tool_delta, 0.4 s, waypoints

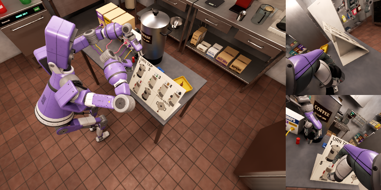R -111 797 653, 0 100 0, 91 0 42, 20, tips 15 22 124, 15 71 125, 7 44 74, -10 40 66. L -50 874 880, 0 100 -1, -75 0 66, 37, tips 16 -21 124, 24 -72 125, 6 -73 125, -10 -42 57. Base. Camera 1872, 0 87 50, 100 0 0

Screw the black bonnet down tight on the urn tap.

R500500500500500500501t500500500i500500500m500500500r500500500 L500500499500500480505t500503500i500497500m500497500r500500502
